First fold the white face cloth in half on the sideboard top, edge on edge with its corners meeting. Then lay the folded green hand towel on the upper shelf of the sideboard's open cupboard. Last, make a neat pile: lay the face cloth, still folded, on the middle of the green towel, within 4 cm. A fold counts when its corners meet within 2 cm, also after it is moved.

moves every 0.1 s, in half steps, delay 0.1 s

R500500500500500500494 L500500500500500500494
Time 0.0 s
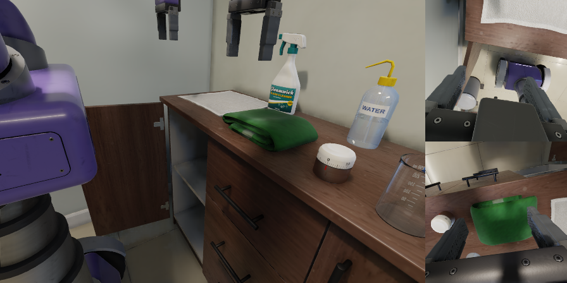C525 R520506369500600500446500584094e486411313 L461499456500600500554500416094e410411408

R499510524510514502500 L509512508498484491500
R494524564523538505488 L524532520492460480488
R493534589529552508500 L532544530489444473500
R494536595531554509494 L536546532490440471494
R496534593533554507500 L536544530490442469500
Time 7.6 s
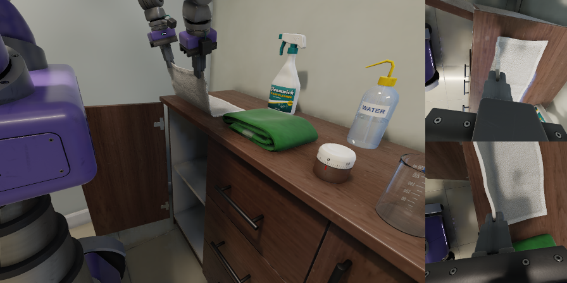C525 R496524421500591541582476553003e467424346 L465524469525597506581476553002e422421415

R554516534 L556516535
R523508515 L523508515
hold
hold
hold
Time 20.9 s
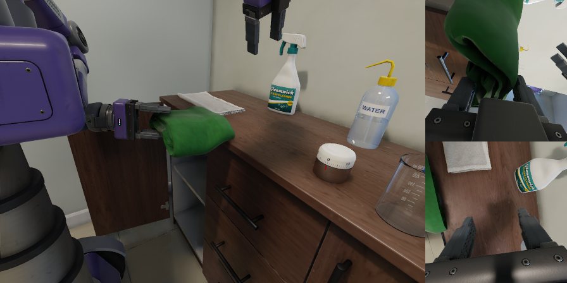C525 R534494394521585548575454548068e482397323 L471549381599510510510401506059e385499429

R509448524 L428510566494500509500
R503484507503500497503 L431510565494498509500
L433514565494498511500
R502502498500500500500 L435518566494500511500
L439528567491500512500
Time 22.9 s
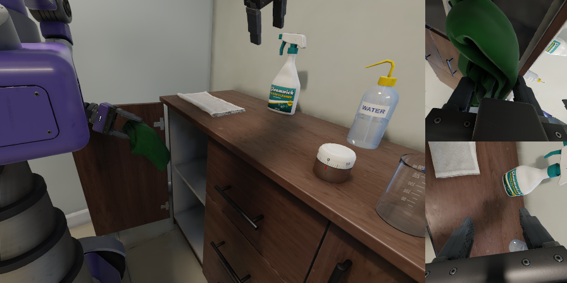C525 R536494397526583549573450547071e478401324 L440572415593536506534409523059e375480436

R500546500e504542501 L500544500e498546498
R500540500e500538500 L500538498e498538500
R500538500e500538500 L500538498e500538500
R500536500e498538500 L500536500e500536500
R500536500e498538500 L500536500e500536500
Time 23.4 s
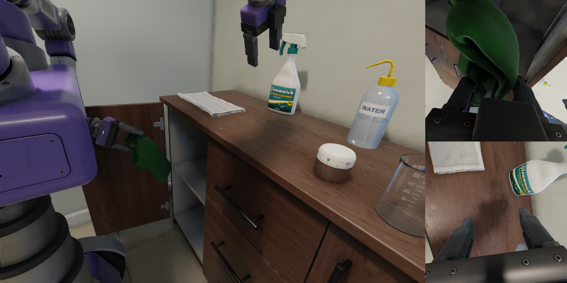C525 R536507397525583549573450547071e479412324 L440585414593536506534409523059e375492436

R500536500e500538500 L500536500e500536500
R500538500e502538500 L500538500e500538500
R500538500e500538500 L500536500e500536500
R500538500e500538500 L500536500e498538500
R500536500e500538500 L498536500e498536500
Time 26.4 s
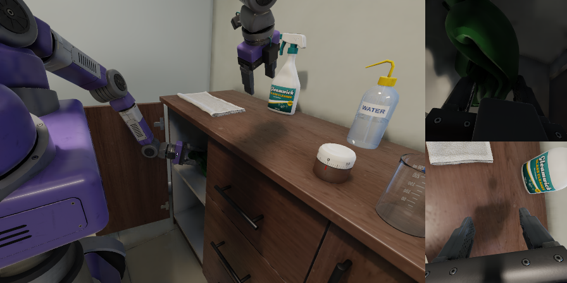C525 R536524397526583549573450547071e478431324 L496619451597523509521403514059e414537426

L478560487488500520500
L480558488488498518500
L480556488490500518500
L484548490490500516510
L493526494494500509503
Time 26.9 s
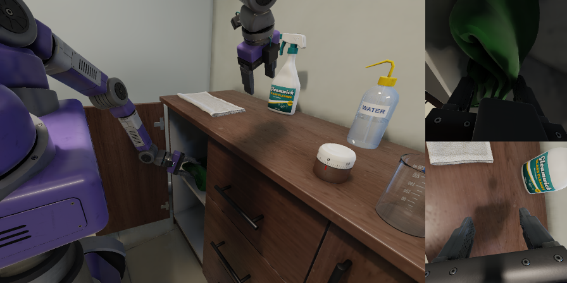C525 R536524397526583549573450547071e478431324 L490634447592539505537410524059e416542422

L502500500499500504525
L505488503
L505488505
L503494503
hold
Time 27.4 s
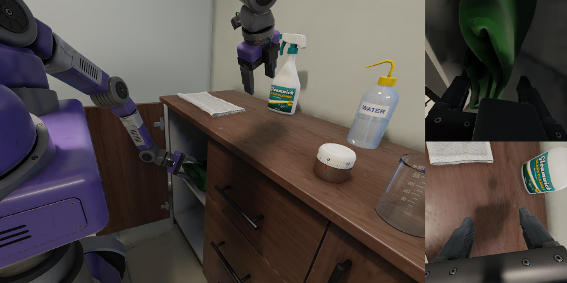C525 R536524397525583549573450547071e478431324 L491634448591542505540412525081e416541423

hold
L500498500
hold
hold
hold
L469496500
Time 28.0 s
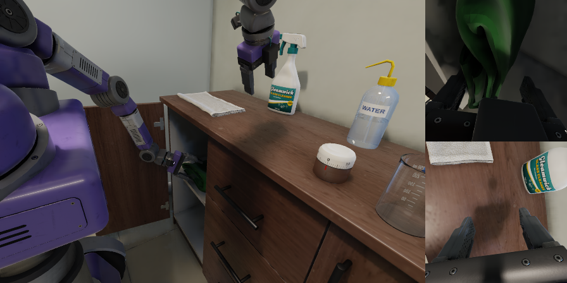C525 R536524397525583549573450547071e478431324 L491634448591542505540412525084e416541423

L439492497e453478529
L428482495500498502500
L432470493499496504496
L438448493498494508500
L443430488499490512493
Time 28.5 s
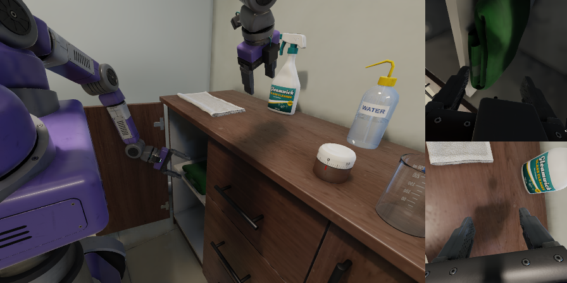C525 R536524397525583549573450547071e478432324 L473627446589545508542413527084e403528433

L444418484499488516500
L445414482499490516493
L442412483499490516500
L444418484499488514500
L466448488500492508500
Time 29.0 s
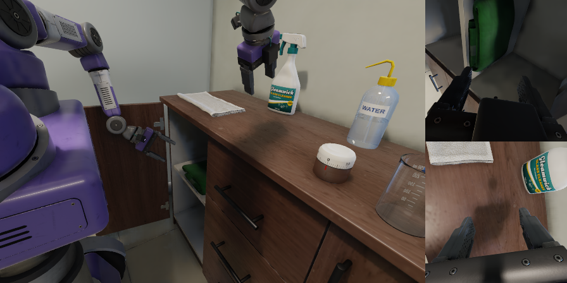C525 R536524397525583549573450547071e478432324 L459605442580557516550420532075e392503440

L489482496
hold
L502502500
hold
hold
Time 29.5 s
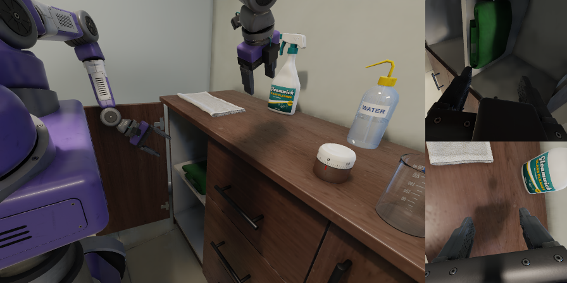C525 R536524397525583549573450547071e478432324 L456601441579559518551421533075e390495441

hold
L502500500
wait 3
R488502520500500498500 L478456516500494508494
R477504538499502494500 L456412531502486517489
R472504545498504491500 L452394535504484519500
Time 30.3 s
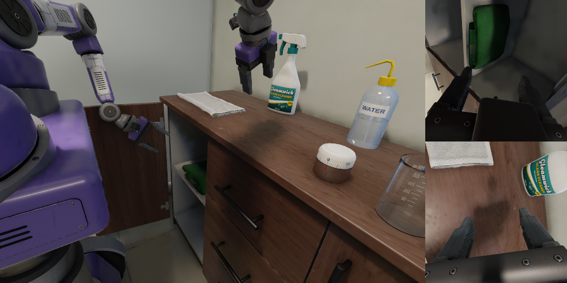C525 R534524400526583549572449547071e477432325 L453594444575562521554423535075e390490440

R474506545500504492500 L460396532504486519488
R476506546499502494500 L478392528503490513500
R476504544499502494503 L497388524501496506500
R472504545499504494500 L510386521
R472506545500504492500 L517386518
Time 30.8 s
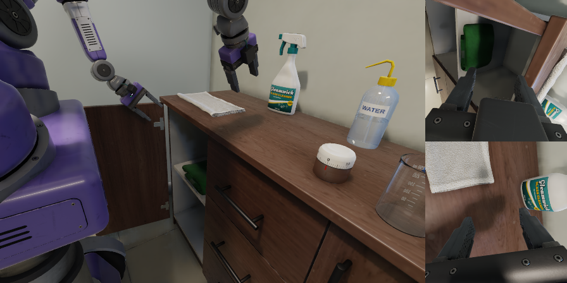C525 R526525413534581547570444545071e464436339 L447561452565570529559429538063e386448425

R474506544500502492500 L523392517
R476504544499502494504 L530404521500500500500
R473506547499504494500 L545428530
R473512547499504494500 L559454539
R478516544499502494500 L573478549e526516522
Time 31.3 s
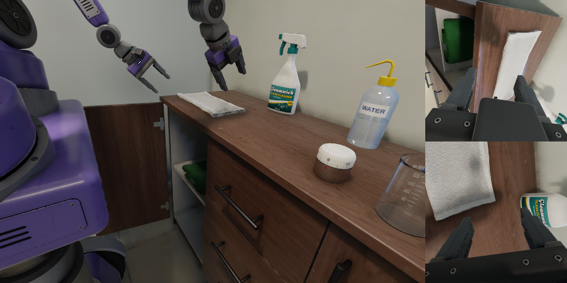C525 R518527426541579545567440543075e451445350 L457538459565570529560429538063e386436414

R481520539 L582496555
R487528534500500498500 L586504555
R489532530500500498500 L586508555
R492538529 L586508555
R492538527 L578506554
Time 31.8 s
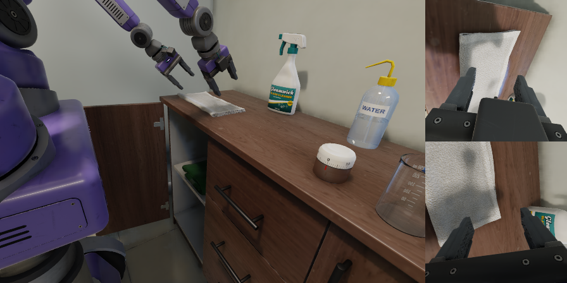C525 R515534435543578545566439543075e447453356 L479538473565570529560429538063e391446424

R494526517 L546504534
hold
R500498498
L500500500
R502504500 L502506502
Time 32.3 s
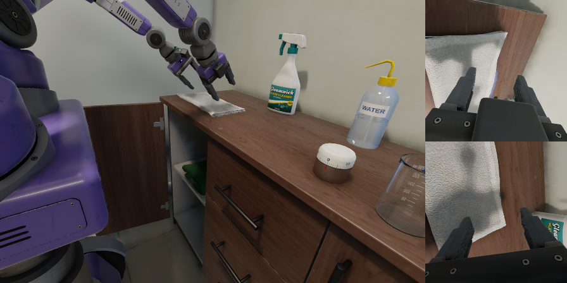C525 R514539438543578545566439543075e447458359 L487539479565570529559429538063e392458432

R502526502 L503526503
R502546502 L504546501
R502542500 L504544501
R500526500 L500526500
R495512495 L495510495
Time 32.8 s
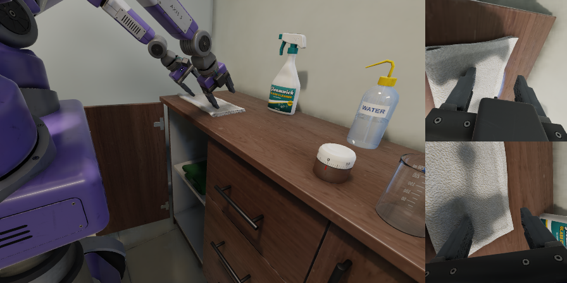C525 R514547438543578545566439543075e449462361 L488547479565570529559429538063e398459433

R490504490 L488504489
R478502477 L476504478
R464502466 L462502465
R452502457 L449502454
R449502452 L443504451
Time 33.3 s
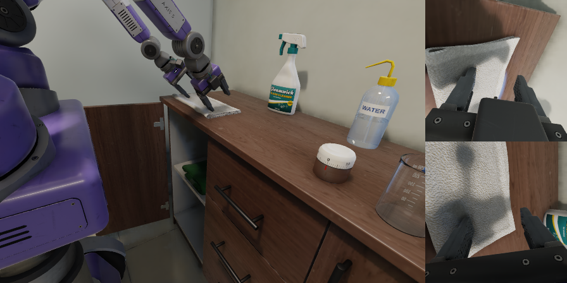C525 R507547431543578546566438543075e445456358 L480547472565570529559429538062e404448425

R454502455 L449504454
R463502463 L459504461e498474479
R478502479 L476504476e503484486
Le501496496
hold
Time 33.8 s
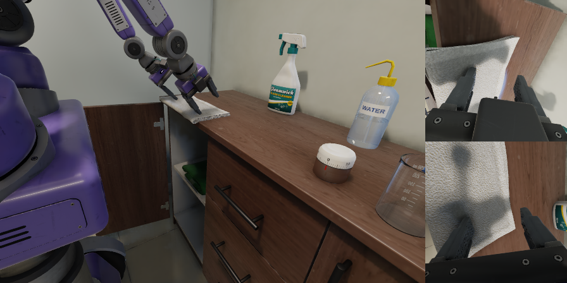C525 R499547423543578546566438543075e441449354 L471547464565570530559429538062e404442421

L500502500
R500498500 L498498500
R498480498 L497480497
R491460494 L489462494
R469466481 L470466479
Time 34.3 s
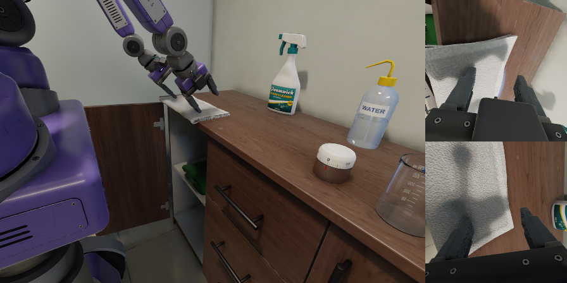C525 R499544423543578545566439543075e440449353 L470544463565570529559429539063e402441420

R448486468 L448486464
R441502463 L441504463
R444518465 L446518466500500500500
R468552479 L470554479
R493582494 L497582497
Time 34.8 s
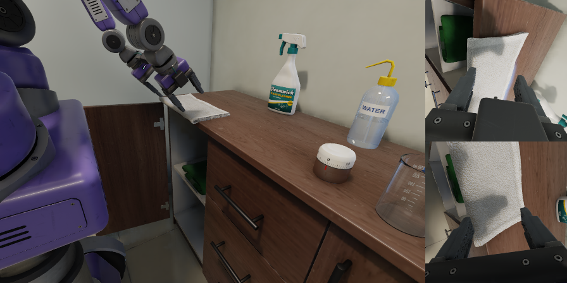C525 R485544414543578546566438543075e430442347 L457544455565570530559429538063e395435414

R520570512 L521568515
R532532521 L532530521
R525488516500500500500 L528486514
R514462509500500500475 L514464509500500500479
R500474502 L500476502
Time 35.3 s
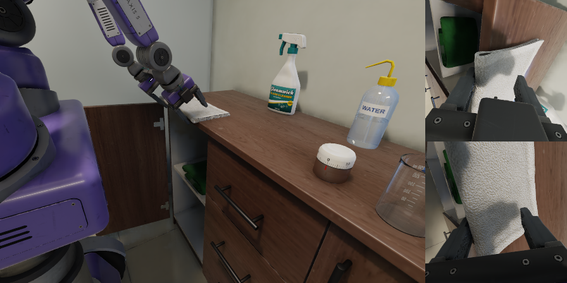C525 R490553417543578545566439543075e437449354 L463553458565570529559429538063e401444422

R490502492500500500460 L489502494500500500460
R484516488500500500460 L487516493500500500460
R484516490500500498460 L487516493500500500460
R482516488500500500460 L487516493500498500465
R484516490500500500472 L490516492
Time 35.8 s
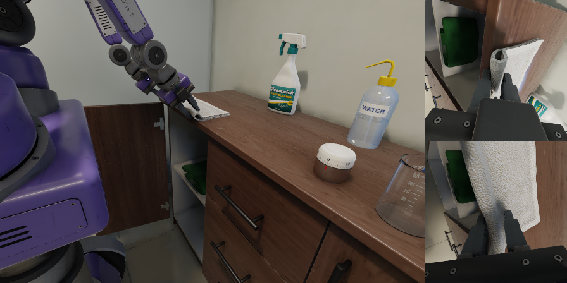C525 R486554415543578545566438543013e435448353 L459554456565570530559429539007e400443422

R491510494 L495510495
hold
L498504500
hold
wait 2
Le489504504
